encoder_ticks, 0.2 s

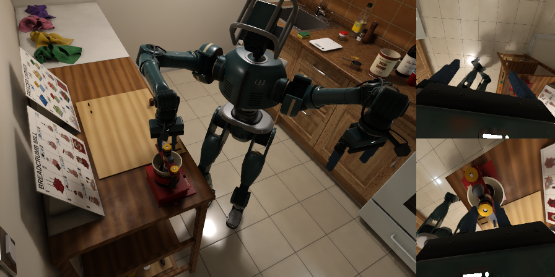R joints 112 24 -102 76 -69 92 7, 528 -117 252, 0 1 -100, 68 -73 -1, 37. L joints 150 49 -131 65 -61 114 -125, 438 432 433, 0 1 -100, 72 -69 0, 110. Torso joints 407. Base. Camera 1095 266 989, -66 -27 -71, -47 88 10
3324,2321,891,2907,1258,3097,2130,37,3760,2606,561,2789,1350,3340,621,110,407,0,0,2048

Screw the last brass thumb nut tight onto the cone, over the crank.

3302,2324,926,2907,1231,3116,1816,37,3760,2606,560,2789,1350,3340,621,110,407,0,0,2048
